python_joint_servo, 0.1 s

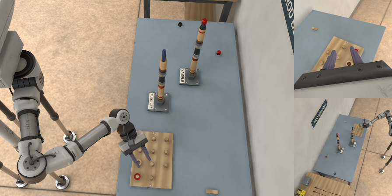R joints 80 91 -104 126 -144 90 107, 701 -250 113, 43 -60 -68, -82 -57 -1, 44. Torso joints 584. Base. Camera 725 -598 1267, -1 49 -87, 100 2 0
arm.servo_j([1.391, 1.588, -1.812, 2.193, -2.508, 1.569, 1.868])
arm.gripper.move(0.044)
torso.move(0.584)
base.move(0.000, 0.000, 0.000)

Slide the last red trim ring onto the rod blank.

arm.servo_j([1.416, 1.535, -1.876, 2.141, -2.556, 1.607, 1.943])
